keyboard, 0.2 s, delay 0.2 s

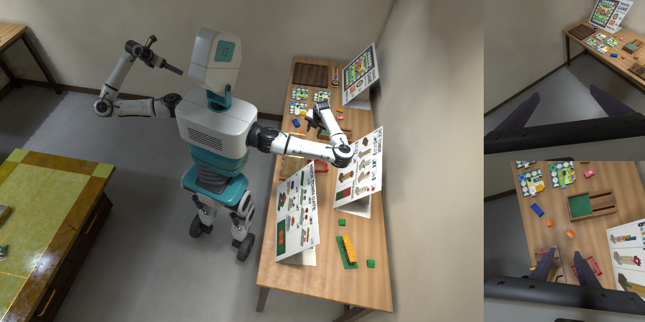R 408 1205 1126, 7 96 29, 83 11 -54, 50. L -367 940 1343, 47 73 50, 74 -1 -67, 128. Base. Camera 1391, 0 80 61, 100 0 0

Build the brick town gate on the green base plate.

R> a8 f5 w38 i2 q8
